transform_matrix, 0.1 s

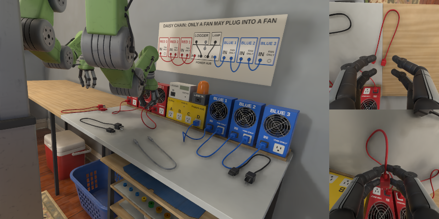R 497 69 105, 17 9 -98, -45 89 1, 0, tips 18 -1 146, 18 8 146, -18 18 146, -18 -15 145. L 369 452 155, 9 0 -100, 0 100 0, 35, tips 18 25 147, 18 -25 146, -18 -25 147, -18 25 146. Base. Camera -188 -612 344, 74 62 -26, 65 -75 9
right matrix: -0.879 -0.447 0.169 0.497 -0.438 0.895 0.090 0.069 -0.191 0.005 -0.982 0.105; gripper: 0.000; thumb: 0.018 -0.001 0.146; index: 0.018 0.008 0.146; middle: -0.018 0.018 0.146; ring: -0.018 -0.015 0.145
left matrix: -0.996 0.004 0.090 0.369 0.004 1.000 0.003 0.452 -0.090 0.003 -0.996 0.155; gripper: 0.035; thumb: 0.018 0.025 0.147; index: 0.018 -0.025 0.146; middle: -0.018 -0.025 0.147; ring: -0.018 0.025 0.146
base: 0.000 0.000 0.000

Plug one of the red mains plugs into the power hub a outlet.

right matrix: -0.962 -0.192 0.195 0.527 -0.189 0.981 0.033 0.044 -0.198 -0.005 -0.980 0.078; thumb: 0.019 0.026 0.126; index: 0.018 -0.032 0.117; middle: -0.018 -0.022 0.122; ring: -0.018 0.022 0.122
left matrix: -0.996 0.004 0.090 0.370 0.004 1.000 0.002 0.452 -0.090 0.003 -0.996 0.155; thumb: 0.018 0.026 0.147; index: 0.018 -0.026 0.146
